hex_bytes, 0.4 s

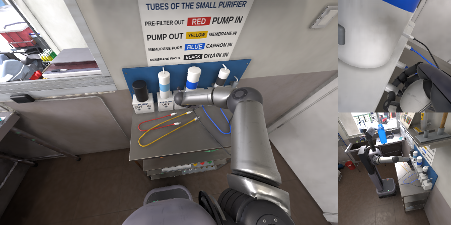R 151 571 497, -2 92 39, 100 0 5, 2, tips 13 28 90, 15 48 92, 5 38 52, -8 37 46. Base. Head -8 52. Camera 608, 0 79 62, 100 0 0

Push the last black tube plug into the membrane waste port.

7BF8027EE800800800FFF800800800800800800800800800800800800800800800800800
